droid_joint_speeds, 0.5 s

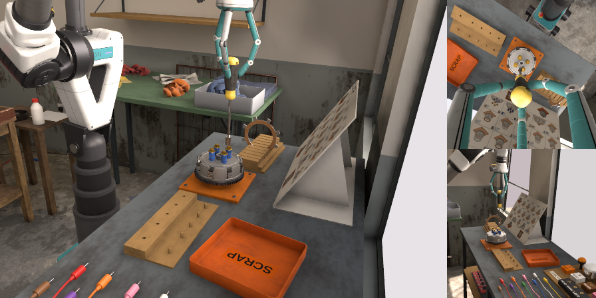R joints 144 21 -107 97 136 -88 -25, 506 -6 315, -1 2 -100, -7 100 2, 26, tips 0 -20 199, 15 10 197, -17 11 199. Torso joints 291. Base. Camera 848 -803 482, -37 84 -40, 91 42 4

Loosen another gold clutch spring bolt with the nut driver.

[0.13, -0.02, -0.16, 0.04, 0.07, 0.10, 1.98, 0.94, 0.000, 0.000, 0.000, 0.000, 0.000, 0.000, 0.000, 0.000, 0.000, -0.001, 0.000, 0.000, 0.000]
